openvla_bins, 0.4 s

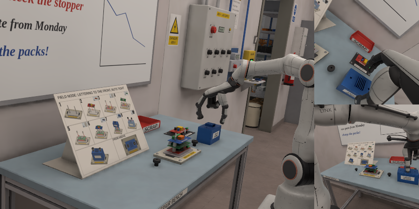R 265 65 1732, -10 97 21, -85 -20 49, 93, tips 21 10 177, 34 123 178, 9 123 178, -14 57 94, -30 56 85. Base. Camera 513, 10 -97 -21

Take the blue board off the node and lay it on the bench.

128 125 128 128 128 128 173 128 128 128 128 128 128 128 128 128 128 128 128 128 128 128 128 128 128
